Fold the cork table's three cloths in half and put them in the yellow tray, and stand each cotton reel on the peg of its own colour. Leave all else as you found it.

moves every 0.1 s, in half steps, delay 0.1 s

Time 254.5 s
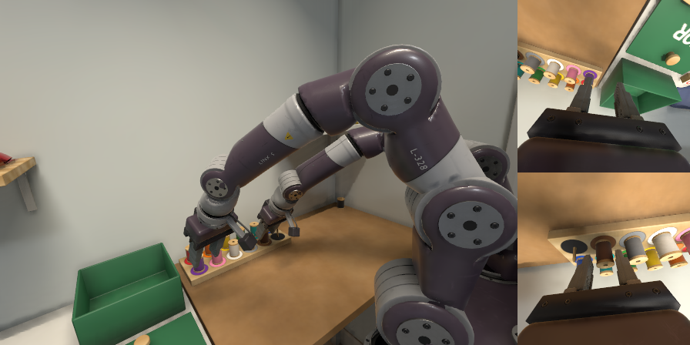C515 R504597424466583544421500438041e583519384 L468578367467588533428500430041e545497323

R549462505500510500500
R563484525500514500500
R575498539499518498500
R579504543499520498500
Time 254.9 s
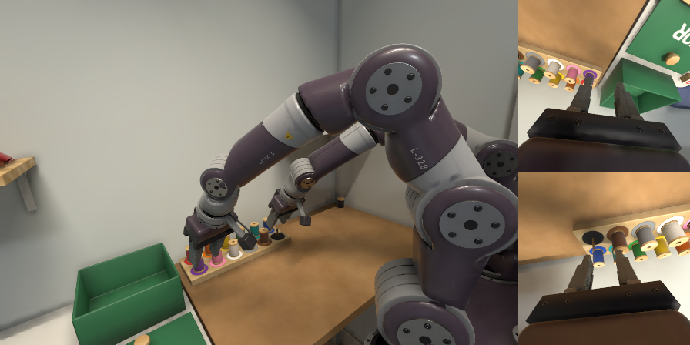C515 R515591427469583547417500444041e591512382 L468578367467588533428500430041e544497323

R579506546500520500500
R579508546500522500500
R576510549500526500500
R574514553502530499500
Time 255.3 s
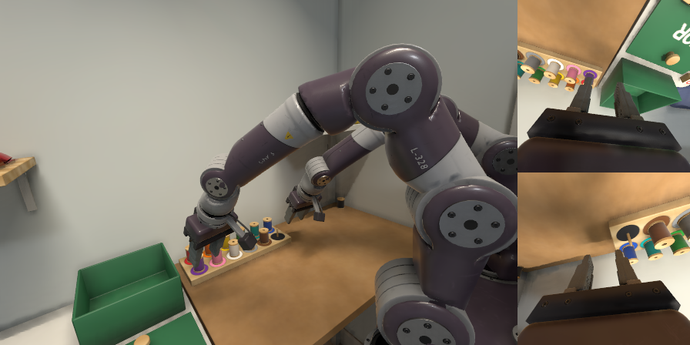C515 R531592436476583550409500457041e599509385 L468578367467588533428500430041e544497323

R571516555502532499500
R569518557500534500500
R569518557500534500500
R570518558502534499500
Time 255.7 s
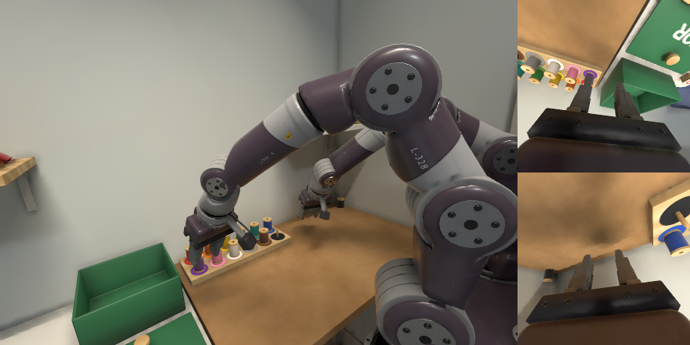C515 R545596448488583555402500479041e602509388 L468578367467588533428500430041e544497323

R569516557502536499500
R569516557500536500500
R569516557500534500500
R568516558502534499500
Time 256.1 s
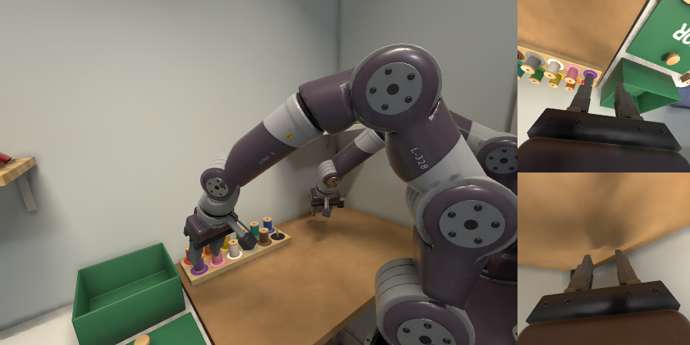C515 R559600460502583555400500504041e603511394 L468578367467588533428500430041e544497323

R565512561502532499500
R563508562502530499500
R563506565502530499500
R560504564501530502500
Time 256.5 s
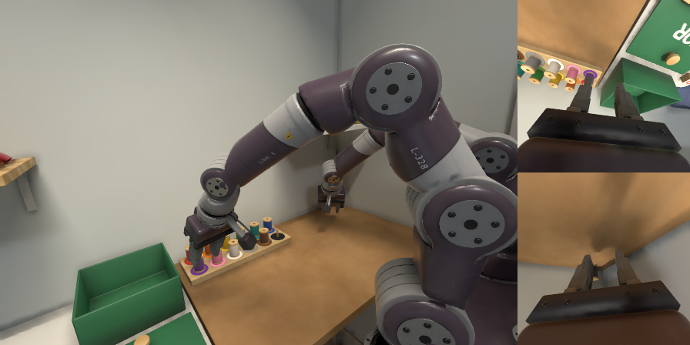C515 R572603473516583554404501527041e603515401 L468578367467588533428500430041e544497323

R555504561501526502500
R548502554502522499500
R538502541502518499500
R527500529502514499500
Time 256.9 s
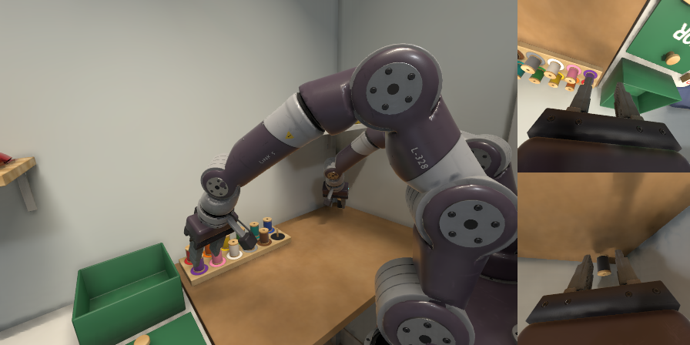C515 R583604485525583550410501544041e604518410 L468578367467588533428500430041e544497323

R516498515
R507498505
hold
hold
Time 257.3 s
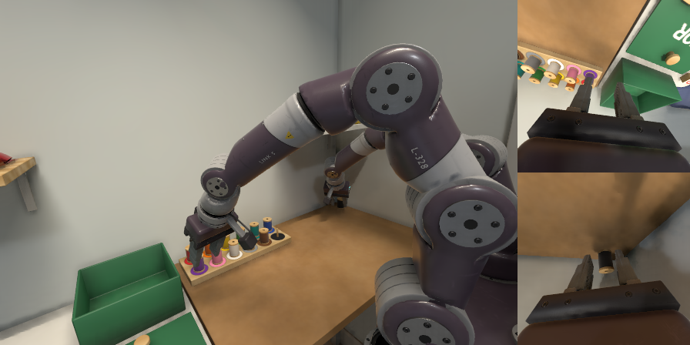C515 R586604488528583549412501548041e604520413 L468578367467588533428500430041e544497323

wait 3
R499498498
hold
hold
R502500499
hold
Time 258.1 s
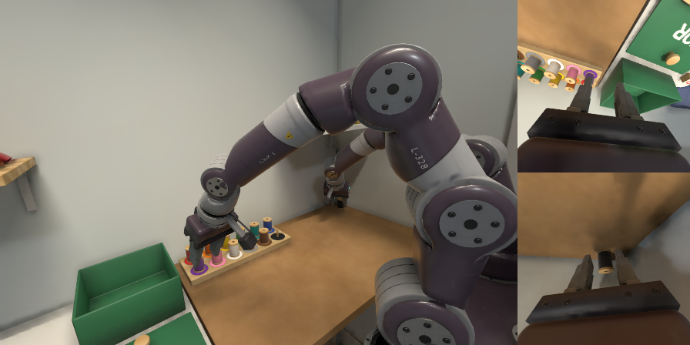C515 R585604488528583549412501548041e604520413 L468578367467588533428500430041e544497323

hold
R505500503
R508502509
R510504515
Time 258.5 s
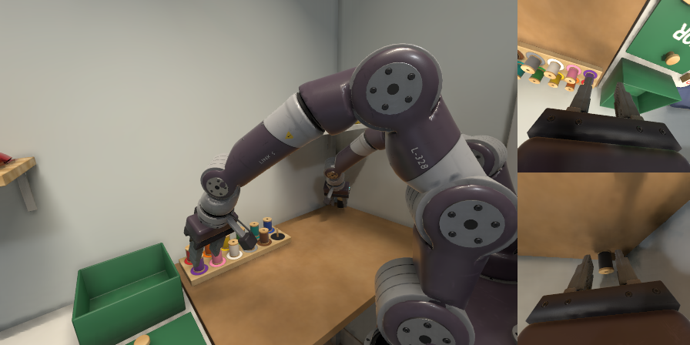C515 R586604489528583549412501548041e604520413 L468578367467588533428500430041e544497323

R513504518
R513504518501500502500
R513504518
R513504518
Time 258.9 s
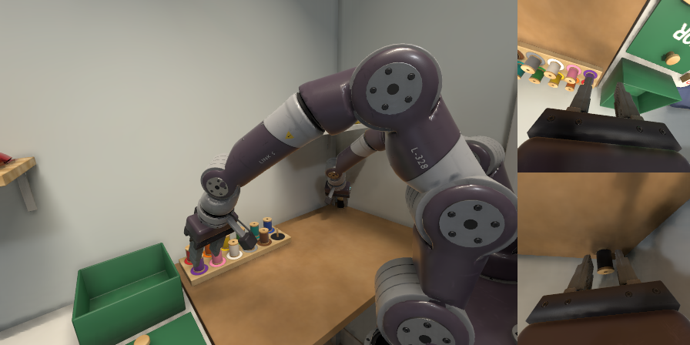C515 R588606493527583549412500548041e605522415 L468578367467588533428500430041e544497323

R511504517
R508502512
R506500508
R504500505
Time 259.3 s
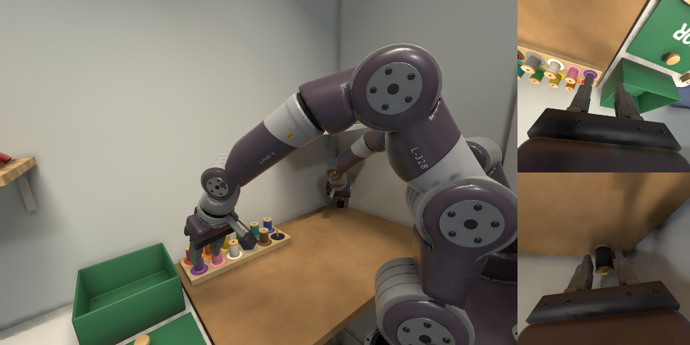C515 R590607496527583549412500548041e605523418 L468578367467588533428500430041e544497323

hold
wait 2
R502498499500500500497
hold
R502498499500500500497
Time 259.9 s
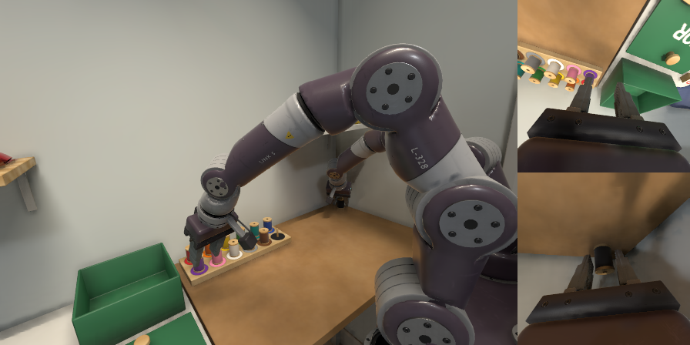C515 R590607497527583549412500548040e605524418 L468578367467588533428500430041e544497323

R502498499500500500497
R502498499500500500497
R502498499500500500497
R500498497500500500497
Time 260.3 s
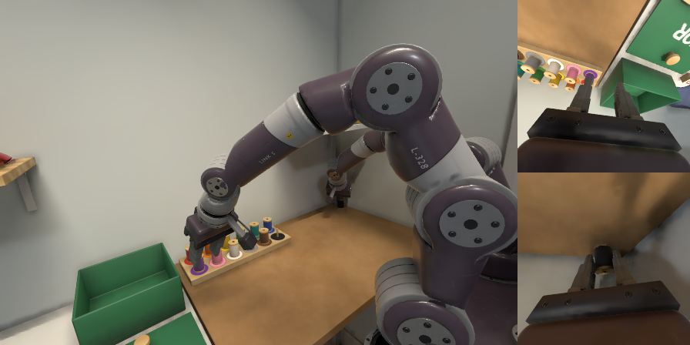C515 R590607497527583549412501548034e605524418 L468578367467588533428500430041e544497323

R500498497500500500497
R502498499
R502498499500500500497
hold
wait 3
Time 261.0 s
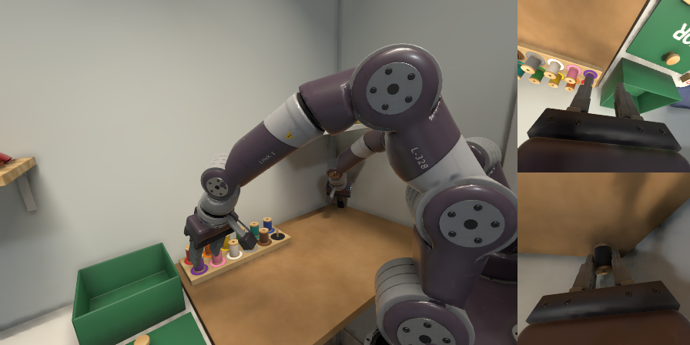C515 R590607496528583549412501548031e605524418 L468578367467588533428500430041e544497323

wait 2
R494490487
R485482470
R473478452500498500500
R464480439500494500500
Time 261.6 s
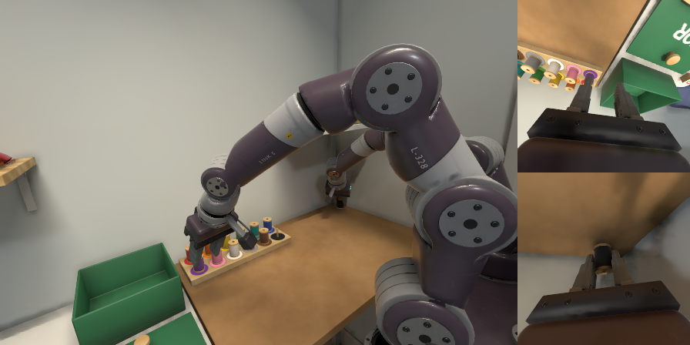C515 R588605493527583549412501548031e605522416 L468578367467588533428500430041e544497323

R457486434500486500500
R450490435500478500500
R447492435498474501500
R446492436498470501500
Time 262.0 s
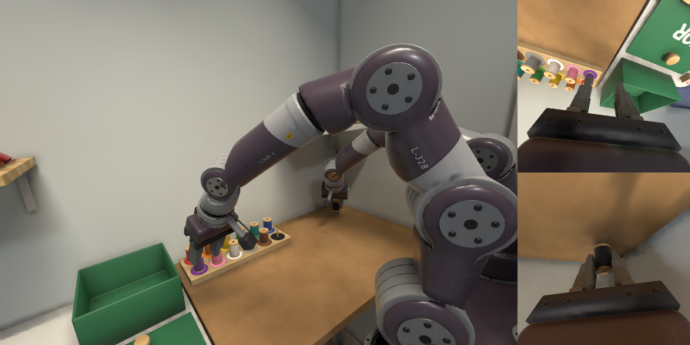C515 R578602479521582553407500537031e604517407 L468578367467588533428500430041e544497323

R448492436497470500500
R447492438497470500500
R448490442500468500500
R449486446500466500500
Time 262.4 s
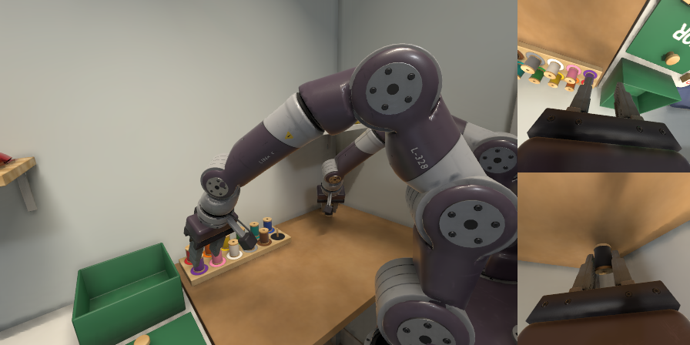C515 R567601466509583556401501516031e604513398 L468578367467588533428500430041e544497323

R452482449498466501500
R450482451498466501500
R450482451497466500500
R450482451499464498500
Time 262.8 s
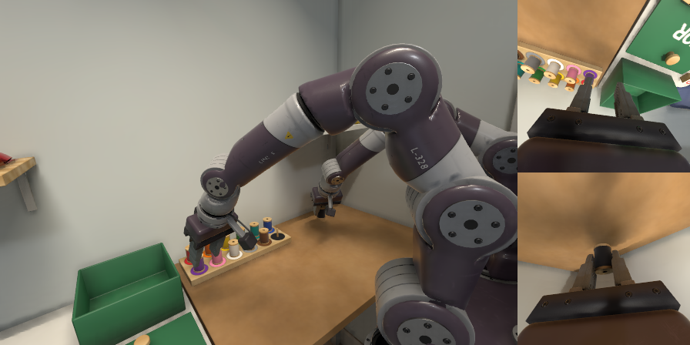C515 R556597455495583556400501491031e605510392 L468578367467588533428500430041e544497323

R453482451500464500500
R453482451498466501500
R449482452498466501500
R444484453498468501500
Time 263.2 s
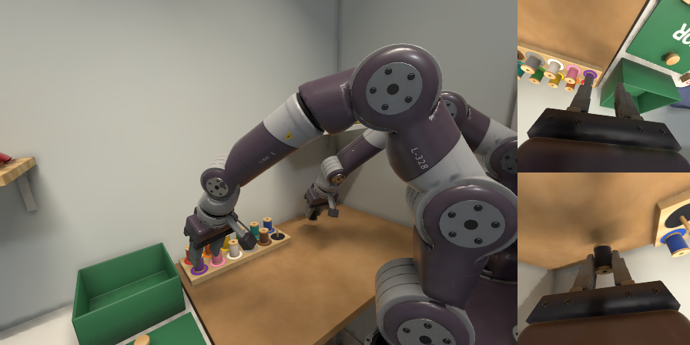C515 R546594445482583553406501467031e606507387 L468578367467588533428500430041e544497323

R438488458500472500500
R429488463500476500500
R423490468498478501500
R424494473498480501500
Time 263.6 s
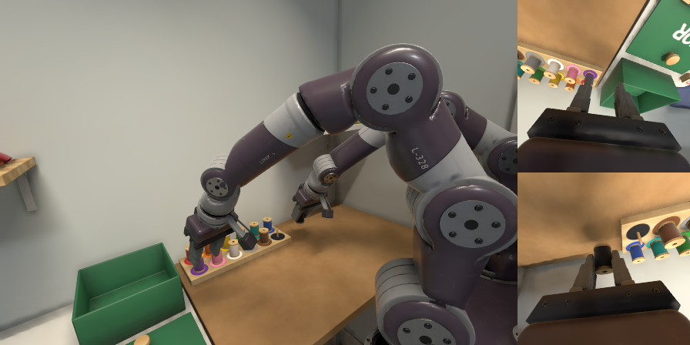C515 R532591437472583549414501449031e603507385 L468578367467588533428500430041e544497323

R431500480498486501500
R438506489501490502500
R452510499
R466510503
